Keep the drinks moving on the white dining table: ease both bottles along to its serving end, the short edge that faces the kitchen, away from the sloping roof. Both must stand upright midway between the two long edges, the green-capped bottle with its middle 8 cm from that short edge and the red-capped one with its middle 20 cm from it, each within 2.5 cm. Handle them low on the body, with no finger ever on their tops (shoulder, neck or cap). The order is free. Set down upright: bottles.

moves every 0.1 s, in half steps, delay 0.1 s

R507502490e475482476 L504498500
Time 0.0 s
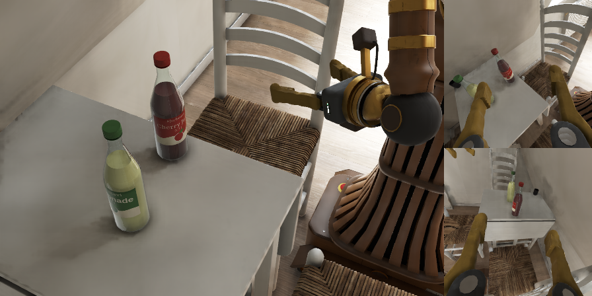C547 R541633538439534428426507567100e631582620 L527634412452539579586501551100e561560419

Re475472472 L496506498498498499500
Re476476475 L486516498496494498500
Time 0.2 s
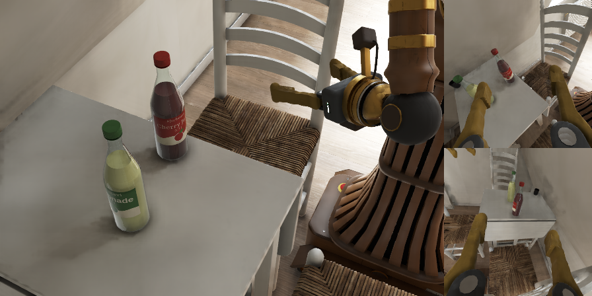C547 R540633539439534428426507567100e631583621 L527634412452539579586501551100e562560419

R506504492499502502500e476490481 L462538501493484495500
R506504492 L439560505491474492500
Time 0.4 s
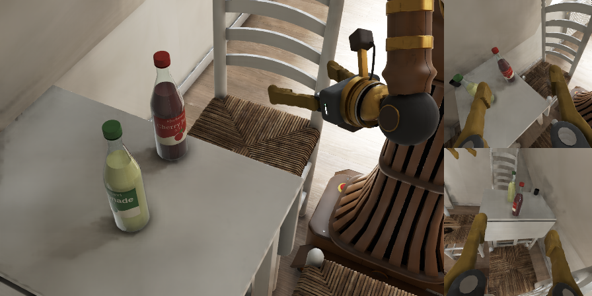C547 R540633539439534428426507567100e631581620 L525636412451540578585501553100e561560419

L420582505489466489500
L410596503488458488500
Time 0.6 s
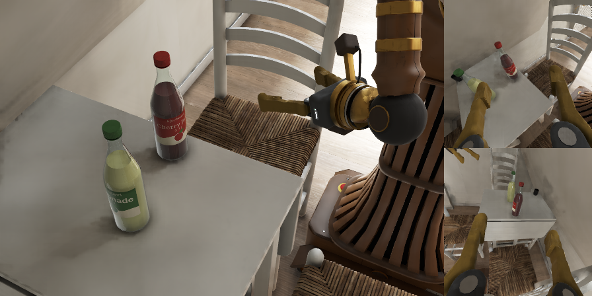C547 R540633539439533428426507567100e631581620 L520640412447543573581501559100e559561420

L404604500490454487500e440542533
L405606499489450489500e439546531
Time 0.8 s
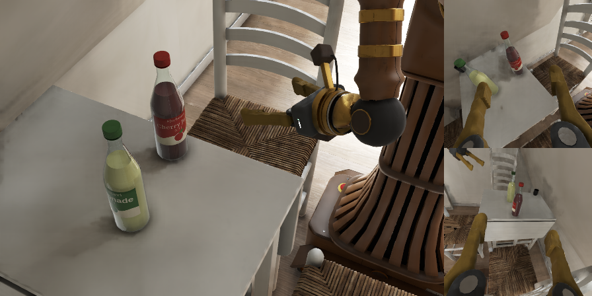C547 R540633539438533429426507567100e631581620 L512648413441547565574500567100e556564422

L406610495493450491500e440554522
L408612491494448493500e445558511
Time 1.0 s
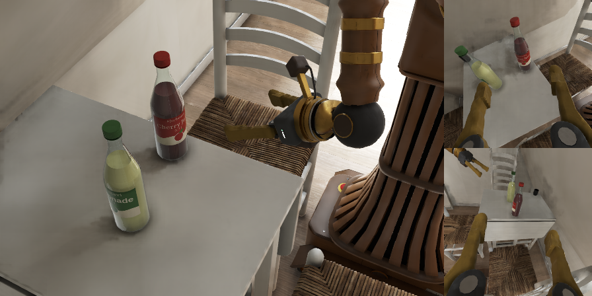C547 R540633539438533429426507567100e631581620 L504657413434550556565500576100e551567423

L409614485496450498500e446572499
L409616483498450504500e446584488
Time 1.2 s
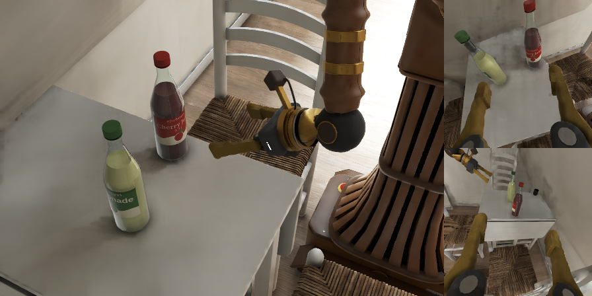C547 R540633539438533429426507567100e631581620 L497666413428552546554500584100e548571423

L411616479502452510500e447600475
L414616478504454515500e451616466
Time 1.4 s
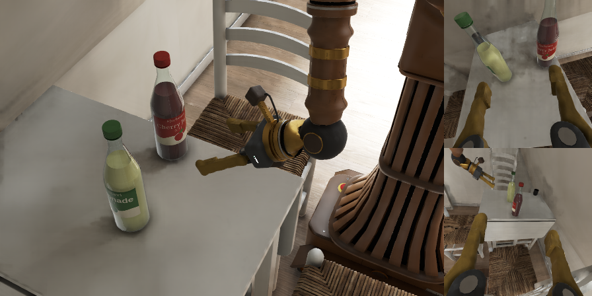C547 R540633539438533429426507567100e631581620 L489675412422551537543501590100e544577421

L418614474507458520500e459628459
L422608473507462525500e469638456
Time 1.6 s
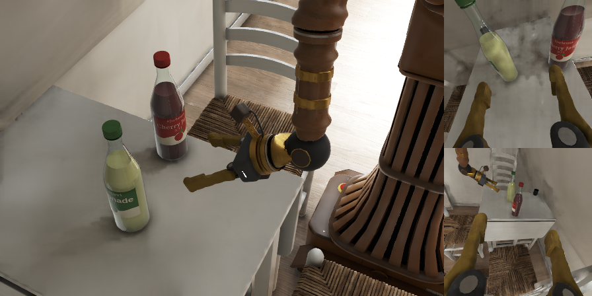C547 R540633539438533429426507567100e631581620 L482684410417547528532500595100e541585418

L434590472506470527500e476634464
L450566474506476522500
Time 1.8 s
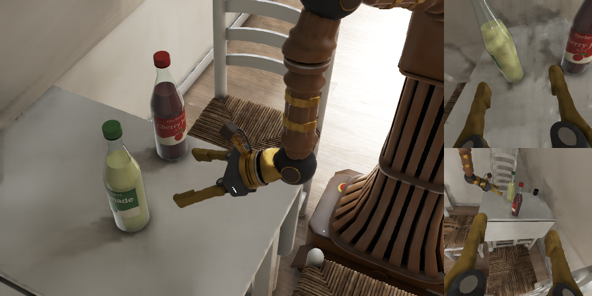C547 R540633539438533429426507567100e631581620 L475693409411541521523500597100e538595414

L469540480504486517500
hold
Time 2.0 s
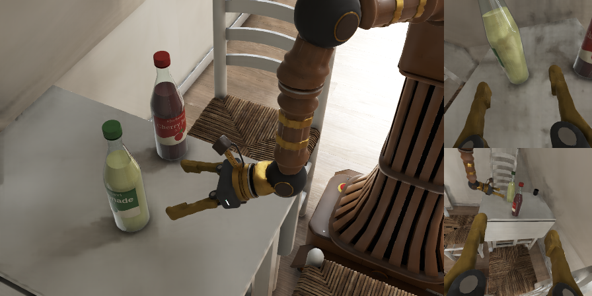C547 R540633539438533429426507567100e631581620 L471699407408535516517500599100e537604411

L497506492500496504500
hold
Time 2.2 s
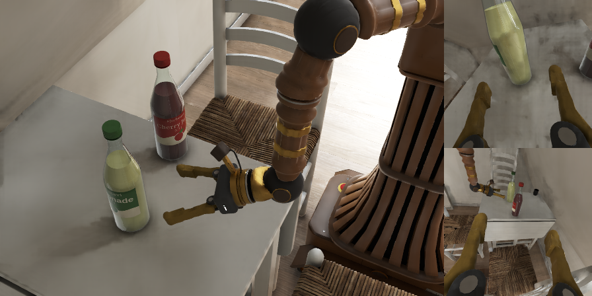C547 R540633539438533429426507567100e631581620 L470700406407533514515499599100e537608409

hold
hold
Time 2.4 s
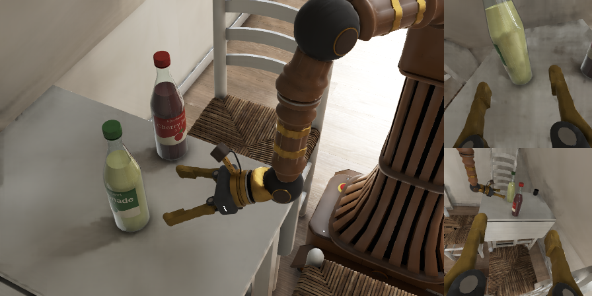C547 R540633539438533429426507567100e631581620 L470701406406533514514500599100e537609409

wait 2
L505496498
L505494498
hold
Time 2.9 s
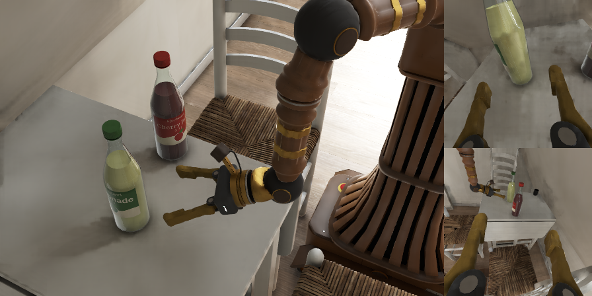C547 R540633539439533428426507567100e631581620 L470701406406533514514500599100e537609409

hold
hold
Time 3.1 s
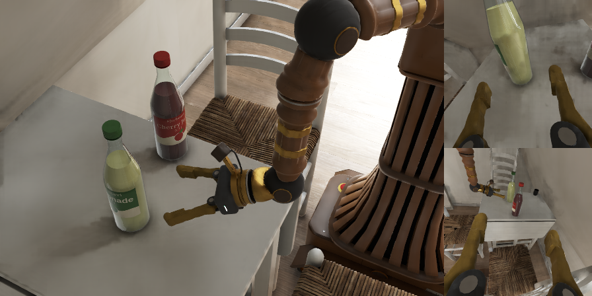C547 R540633539439533428426507567100e631581620 L470700406406533514514500599100e537609409

L491500501
L475504502499498502500
L448510504
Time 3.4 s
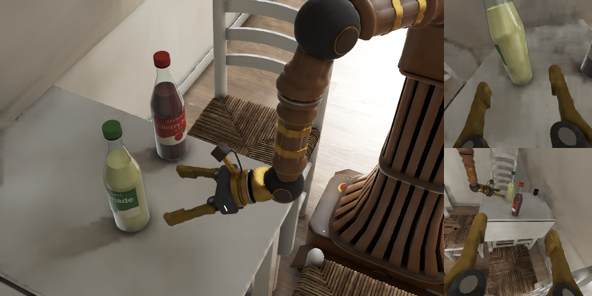C547 R540633539439533428426507567100e631581620 L470700406406533514514500599100e537609409

L423516506498496504500
L407520508498494504500
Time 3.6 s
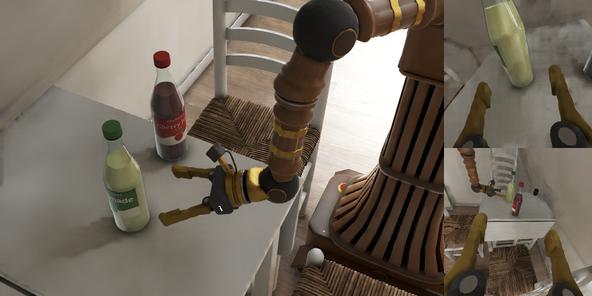C547 R540633539439533429426507567100e631581620 L467701406406532513514500599100e537610409

L400524510
L408522511
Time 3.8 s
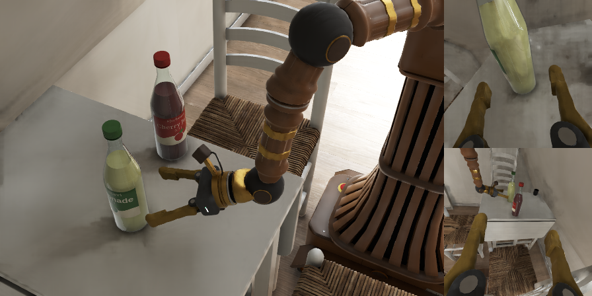C547 R540633539438533429426507567100e631581620 L459703407406531512513500599100e535614411

L420520509
L443514506500498500500
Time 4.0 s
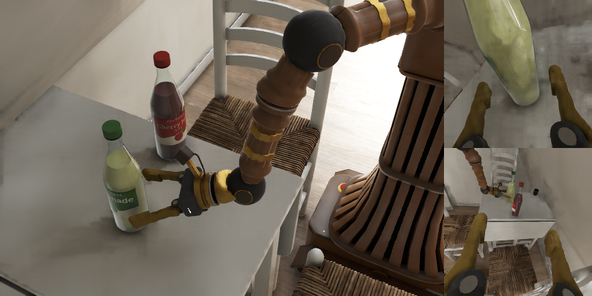C547 R540633539438533429426507567100e631581620 L451705408405531511512501599100e534619414

L464508504
hold
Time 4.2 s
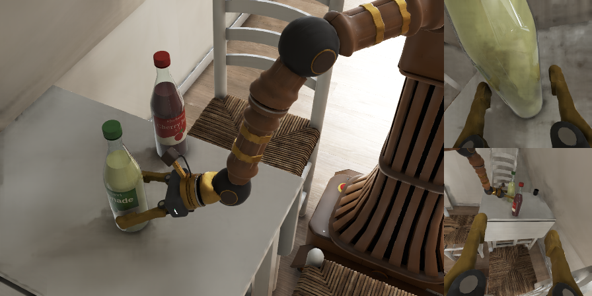C547 R540633539438533429426507567100e631581620 L445707408405530511511501599100e533623416

L495500502
hold
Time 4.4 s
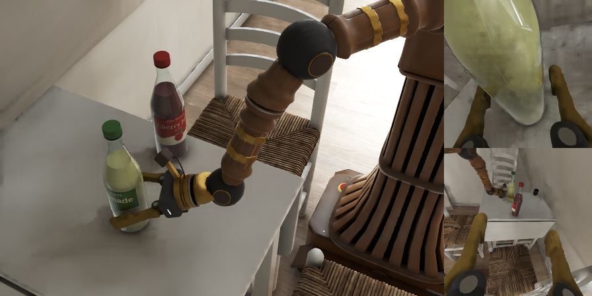C547 R540633539439533429426507567100e631581620 L443708409405531510511500599100e532624417

L503496499499500502460
L503496499499500502460
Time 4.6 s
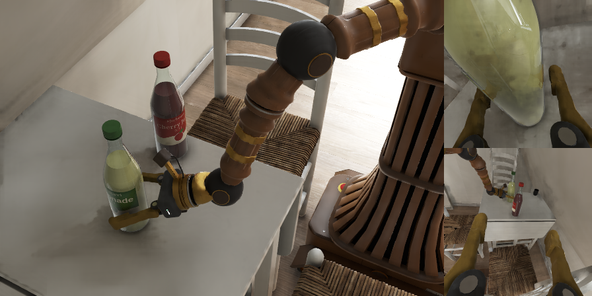C547 R540633539439533429426507567100e631581620 L443708409405531510511501599100e532625417

L503496499500500500460e492520525
L503496499500500500460
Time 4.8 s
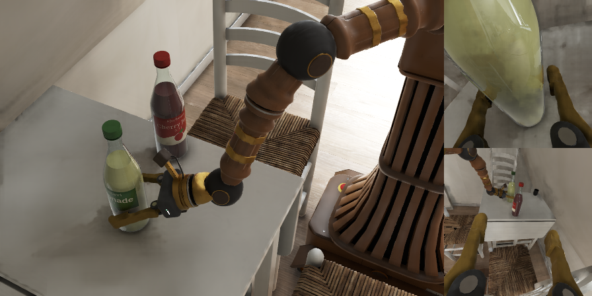C547 R540633539439533428426507567100e631581620 L443708409405530510511501599087e532625417

L503496497500500500490
L503496497500500500490
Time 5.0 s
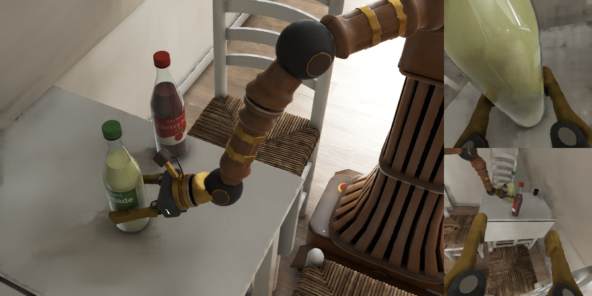C547 R540633539439533428426507567100e631581620 L443708409405530510511501599074e532625418

L503494497500500500490
L503482497
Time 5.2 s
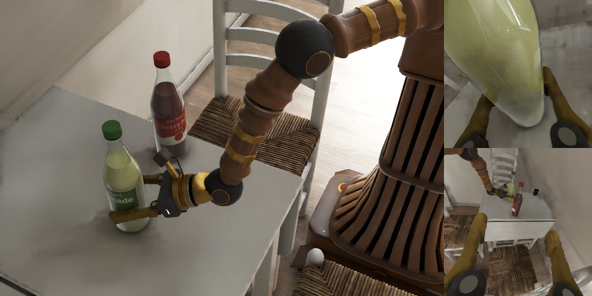C547 R540633539439533428426507567100e631581620 L443708409405530510511501599073e532625418

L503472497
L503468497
